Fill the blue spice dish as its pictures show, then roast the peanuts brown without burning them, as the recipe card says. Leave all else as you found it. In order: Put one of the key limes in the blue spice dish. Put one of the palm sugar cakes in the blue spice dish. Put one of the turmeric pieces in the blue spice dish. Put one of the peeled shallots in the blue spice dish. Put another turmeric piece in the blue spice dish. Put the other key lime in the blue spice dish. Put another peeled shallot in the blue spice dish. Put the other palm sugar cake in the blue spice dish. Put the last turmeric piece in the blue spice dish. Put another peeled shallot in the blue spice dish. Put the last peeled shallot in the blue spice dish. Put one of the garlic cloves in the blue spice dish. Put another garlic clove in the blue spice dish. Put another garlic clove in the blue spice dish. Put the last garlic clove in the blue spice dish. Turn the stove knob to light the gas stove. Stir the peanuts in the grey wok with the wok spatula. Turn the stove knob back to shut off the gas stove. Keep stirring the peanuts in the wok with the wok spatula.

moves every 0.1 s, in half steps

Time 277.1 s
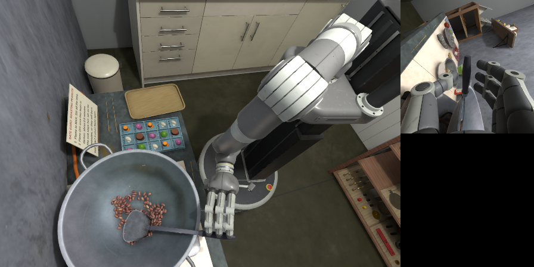C558 R553676272490506401466406498036t500468676i530528678m500528678r470527678e564574325

R499500492t500506500i500495500m500495500r500496500
Rt500506500m500495500r500496500
R500500500t500506500i500495500m500495500r500496500
Rt500506500i500495500m500495500r500496500
Rt500506500m500495500r500496500
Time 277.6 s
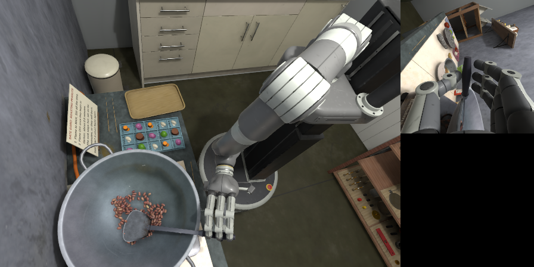C558 R553676270490506401466406497020t500477676i530521678m500520678r470521678e564574325

Rt500506500i500495500m500495500r500496500
Rt500501500i500495500m500495500r500496500
Rm500495500r500496500
Ri500501500m500500499r500496501
Rm500501499r500496500
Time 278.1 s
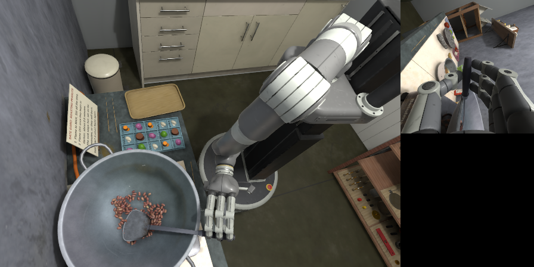C558 R553676271490506401466406498014t500479677i530517678m500516679r470516678e564574325

Ri500501500r500495500
Rt500512495i500493498m500493498r500495497
Rt500523490i500487496m500487496r500489495
Rt500531484i500483494m500482494r500484493
Rm500484494r500484493
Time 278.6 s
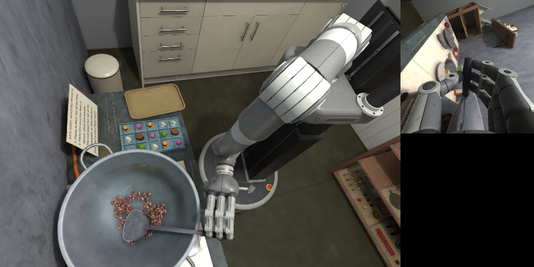C558 R553676270490506401466406497010t500481675i530516678m500515677r470514678e564574325

Rt500529485i500485494
R490488505500500496500e502488500
R465458511499500488500e501458510
R445434516501500480500
R435428521500500476500
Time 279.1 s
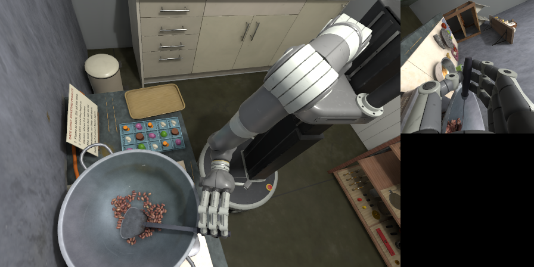C558 R546668273491507401457410497010t500482675i530516678m500515678r470513677e564566328

R435428519498500476500
R439426516499500480500e498438532
R441426516499498482500e504436530
R439428516499498482500e502444532
R431432517499500480500e498452534
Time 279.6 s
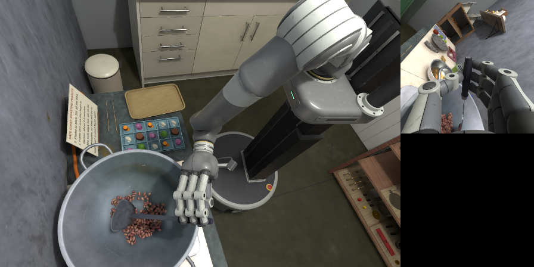C558 R529648277493508401439421498010t500482675i530516678m500515678r470513677e563549337

R427438517499500480500e494462534
R423444518498500478500e490472535
R421448518500500478500
R419450520500500478500
R415458520498500478500
